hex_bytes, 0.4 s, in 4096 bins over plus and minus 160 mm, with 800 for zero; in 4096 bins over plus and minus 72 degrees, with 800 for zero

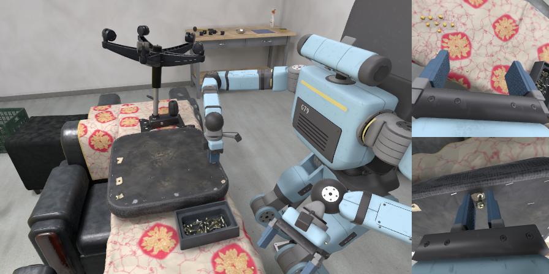R 30 657 874, 0 100 0, 26 0 -97, 21. L 163 526 331, -62 64 -45, -59 0 81, 94. Camera 753, 0 54 84, 100 0 0

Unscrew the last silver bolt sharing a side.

7FB8007FF8057FEDA5C69800800800800800800000
